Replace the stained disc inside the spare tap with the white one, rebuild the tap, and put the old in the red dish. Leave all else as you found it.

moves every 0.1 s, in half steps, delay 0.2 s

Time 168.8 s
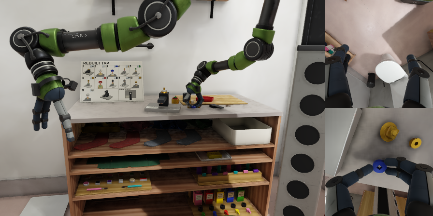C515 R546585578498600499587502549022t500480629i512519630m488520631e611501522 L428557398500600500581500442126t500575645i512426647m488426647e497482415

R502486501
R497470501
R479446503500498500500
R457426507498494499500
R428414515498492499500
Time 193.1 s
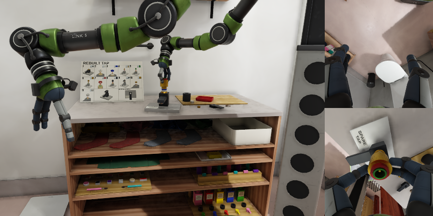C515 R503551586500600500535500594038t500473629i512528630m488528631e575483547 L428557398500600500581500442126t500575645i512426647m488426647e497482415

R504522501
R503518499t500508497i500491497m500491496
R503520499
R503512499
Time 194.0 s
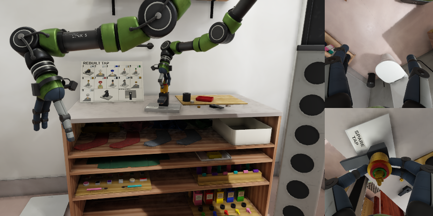C515 R503557586500600500535500594038t500472629i512527630m488528630e575482548 L428557398500600500581500442126t500575645i512426647m488426647e497482415

R503500499499544502500i500494498
R503500499499562502500t500507498
R502500501500586500500
R502500501500606500500m500494498
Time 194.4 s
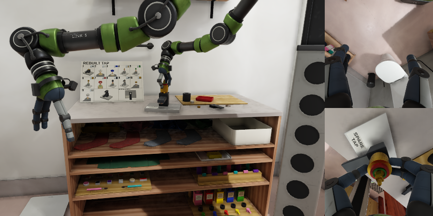C515 R503557586500600500549500587038t500472629i512527630m488528630e578485546 L428557398500600500581500442126t500575645i512426647m488426647e497482415

R502500501500618500500t500506498i500495498
R503500499501622503500
R503500499501624503500
R503500499501620503500
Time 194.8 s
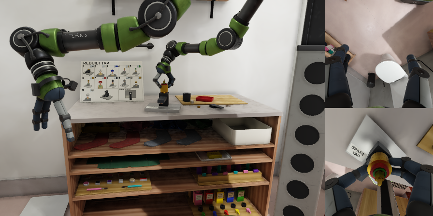C515 R503557586501600500589499545038t500472629i512527630m488528630e586492538 L428557398500600500581500442126t500575645i512426647m488426647e497482415

R502498501501608503500
R500500500501586503500t500505499i500496499m500496499
R500500500502534501500t500502500i500499500m500498500
R501500498502480501500t500499500i500501500m500501500
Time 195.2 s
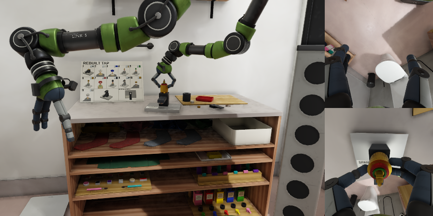C515 R503557586500600500597500476038t500472629i512528630m488528630e591495531 L428557398500600500581500442126t500575645i512426647m488426647e497482415

R501500498500430500500t500498500i500502500m500502500
R503500499500398500500t500496500i500503500m500503500
R502498501500382500500i500503501m500503502
R502496501499376502500m500502501
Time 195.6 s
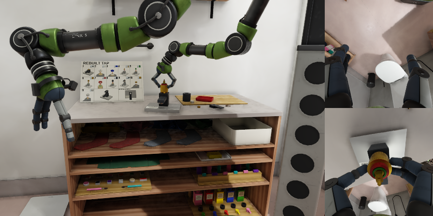C515 R503558586500600500600500493043t500470630i512530630m488530630e589494534 L428557398500600500581500442126t500575645i512426647m488426647e497482415

R500496500499374502500t500498500
R502496501499374502500
R503498499499374502500
R503498499497376501500t500504500i500496499m500497499
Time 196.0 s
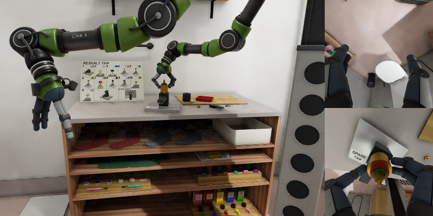C515 R503558586501600501580499559048t500467630i512532631m488532631e582489542 L428557398500600500581500442126t500575645i512426647m488426647e497482415

R503496499497390501500t500505500m500496499
R503496499497412501500t500505500
R503496499498466499500t500501499m500499499
R503498499500520500500t500504498i500498499m500497499
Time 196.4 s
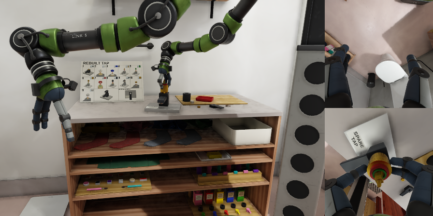C515 R503558586500600500519500598041t500470630i512529630m488529631e572479550 L427557398500600500581500442126t500575645i512426647m488426647e497482415

R503498499500572500500t500507496i500495498m500495498
R504498501500602500500t500508496i500495498m500494498
R503498499500620500500t500508497i500494499m500493498
R503498499499624502500
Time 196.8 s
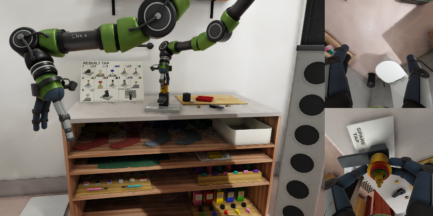C515 R503558586500600500536500593039t500472628i512527630m488529630e576483547 L427557398500600500581500442126t500575645i512426647m488426647e498482415

R503496499501626503500m500493498
R503496499501626503500
R503498499501628503500
R501498498501626503500
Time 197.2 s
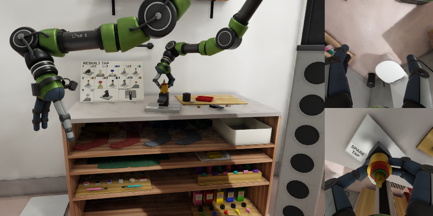C515 R503558586501600500588499548038t500472628i512527630m488528630e586491538 L428557398500600500581500442126t500575645i512426647m488426647e497482415

R501496498501612503500
R501496498502588504500t500506499i500496499m500495499
R499496497503534502500t500502500i500498500m500498500
R499498497502480501500t500499500i500501500m500501500
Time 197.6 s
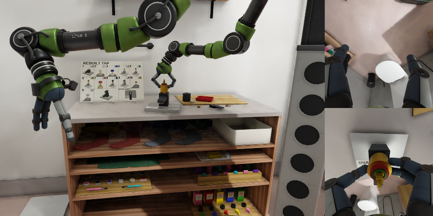C515 R504558586501600499598499481038t500472628i512527630m488528630e591495532 L428557398500600500581500442126t500575645i512426647m488426647e497482415

R499498497500428500500t500498500i500502500m500502500
R501498498500398500500t500497500i500503499m500503500
R500498500502382501500m500503501
R502498501501376503500m500502500
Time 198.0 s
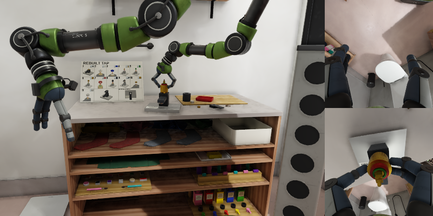C515 R503558586501600500600499493043t500470629i512529631m488530631e589494534 L428557398500600500581500442126t500575645i512426647m488426647e497482415

R502498501499374502500i500501500
R502498501499374502500
R503496499497374501500t500499500i500501501
R503496499497376501500t500504501i500496501m500496500
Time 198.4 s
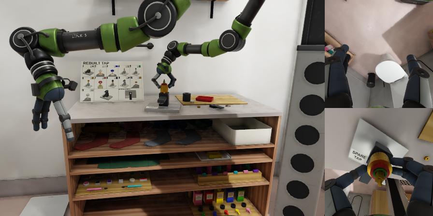C515 R503558586501600501580499559046t500468629i512531630m488532631e582489542 L428557398500600500581500442126t500575645i512426647m488426647e497482415

R503496499497390501500m500495500
R503496499497412501500t500501500i500499500m500499500
R503496499498466499500t500502498i500499499m500499499
R503496499500520500500t500506496i500497498m500497498
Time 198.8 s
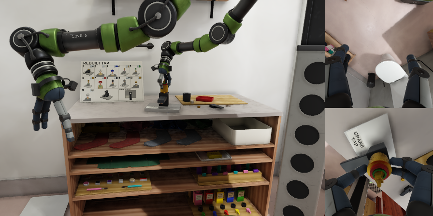C515 R503558586500600500525500597041t500470630i512528631m488529631e572479550 L427557398500600500581500442126t500575645i512426647m488426647e497482415

R504498498500572500500t500509496i500495498m500494498
R504498501500604500500
R504498501500620500500t500508498i500494499m500493498
R503498499499626502500m500492498
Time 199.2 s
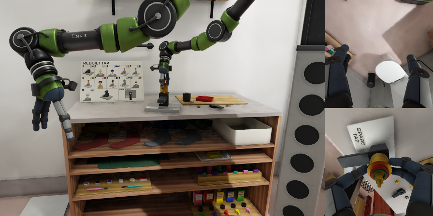C515 R503558586500600500536500593039t500472628i512527630m488529630e576483547 L427557398501600500581500442126t500575645i512426647m488426647e498482415

R503498499501626503500
R504498498501628503500
R504498498501628503500
R502498497501626503500
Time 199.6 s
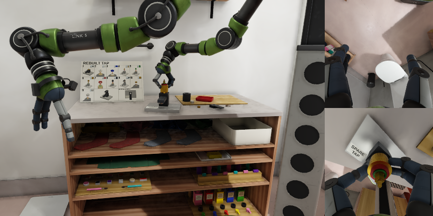C515 R503558586501600500588499548038t500472629i512527630m488529630e586491539 L428557398500600500581500442126t500575645i512426647m488426647e497482415

R501498498501612503500
R501498498501592503500t500506498i500496499m500495499
R499498497501558503500t500502499i500499499m500498499
R499498497502528501500t500499500i500501500m500501500
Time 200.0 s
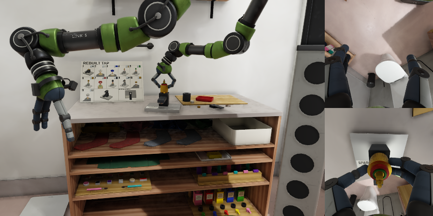C515 R504558587501600499598499481038t500472629i512527630m488528630e590495532 L428557398500600500581500442126t500575645i512426647m488426647e497482415

Rt500498500i500502500m500502500
Rt500497500i500503500m500503501
R501498498502500501500t500497501m500503501
Ri500502500m500502500
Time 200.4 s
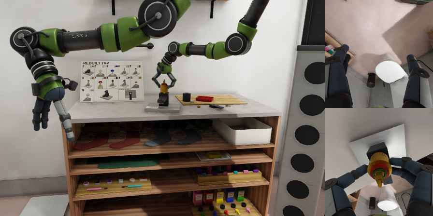C515 R503558586500600500593500464042t500470629i512529630m488530631e591495531 L428557398500600500581500442126t500575645i512426647m488426647e497482415

hold
hold
R504500501500458500500
R504500501500416500500t500499500i500501501
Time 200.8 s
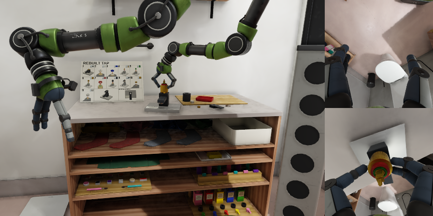C515 R503557586500600500593500464047t500468630i512531630m488533631e591496530 L428557398500600500581500442126t500575645i512426647m488426647e497482415

R503498502500384500500
R500498500499374502500
R500496500499370502500
R500498500499368502500
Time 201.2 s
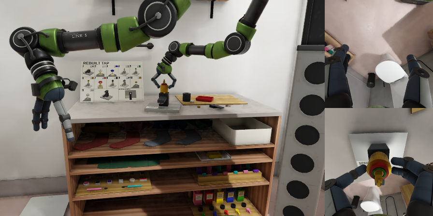C515 R504558586501600500598499518048t500467630i512532631m488533631e588493535 L428557398500600500581500442126t500575645i512426647m488426647e497482415

R502496501499368502500
R502496501499370502500t500504500i500496500m500495500
R503496499497370501500t500505500i500495500
R504496498497382501500t500505500i500496500
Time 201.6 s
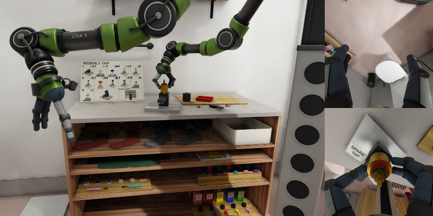C515 R503558586500600501559499580047t500468630i512532631m488532631e579486545 L428557398500600500581500442126t500575645i512426647m488426647e497482415

R504496498497436501500t500501499i500499499m500499499
R504496498497504501500t500503499i500498499m500498499
R504498501500564500500t500505497i500497498m500496498
R504498501500600500500t500506497i500496498
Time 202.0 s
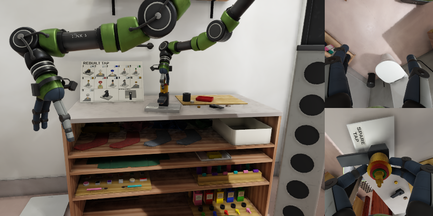C515 R503558586500600500517500599041t500470630i512529631m488529631e572479550 L427557398501600500581500442126t500575645i512426647m488426647e497482415

R504498501500618500500
R503498499499626502500t500506498i500496499m500495499
R503496499499628502500
R503496499501628503500
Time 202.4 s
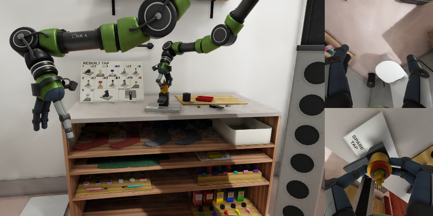C515 R503558586501600500572499569039t500471629i512528630m488528630e581488543 L428557398500600500581500442126t500575645i512426647m488426647e498482415

R503498499502626501500
R503498499502624501500
R503496499502612504500
R503496499502588504500t500504499i500497499m500497499
